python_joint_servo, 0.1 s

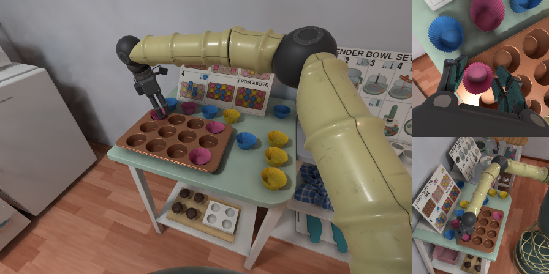R joints 112 -7 77 73 104 92 -48, 728 290 863, 15 -21 -97, -82 -57 0, 62. Torso joints 408. Head 9 41. Camera 133 14 1264, 74 12 -66, 16 -99 0
arm.servo_j([1.946, -0.131, 1.349, 1.274, 1.813, 1.607, -0.837])
arm.gripper.move(0.062)
torso.move(0.408)
head.move(0.162, 0.720)

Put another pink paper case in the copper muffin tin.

arm.servo_j([1.937, -0.130, 1.341, 1.280, 1.806, 1.596, -0.831])
